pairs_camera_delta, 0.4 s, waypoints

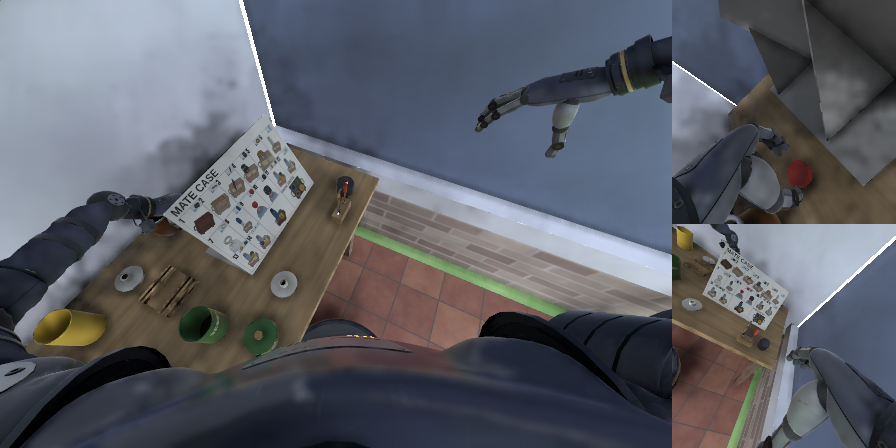R 354 -168 447, 0 50 87, -82 -50 29, 96, tips 15 -20 119, 22 113 120, 4 114 121, -12 115 117, -28 109 99. L -473 -13 744, 0 50 87, -56 72 -41, 56, tips 15 -11 125, 24 -82 126, 7 -82 126, -10 -40 66, -22 -39 59. Base. Head -5 60. Camera 705, 0 -50 -87

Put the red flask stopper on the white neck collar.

R: position x=+0 y=+0 z=+0 thumb thumb_x=+0 thumb_y=+0 thumb_z=+0 index index_x=+0 index_y=+0 index_z=+0 middle middle_x=+0 middle_y=+0 middle_z=+0 ring ring_x=+0 ring_y=+0 ring_z=+0 little little_x=-1 little_y=+3 little_z=-3 | L: position x=+1 y=+19 z=+34 grip=+1 thumb thumb_x=+0 thumb_y=+0 thumb_z=+0 index index_x=+0 index_y=+0 index_z=+0 middle middle_x=+0 middle_y=+0 middle_z=+0 ring ring_x=+0 ring_y=+0 ring_z=+0 little little_x=+0 little_y=+0 little_z=+0 | base forward=+0 left=+0 turn_left=+0.0
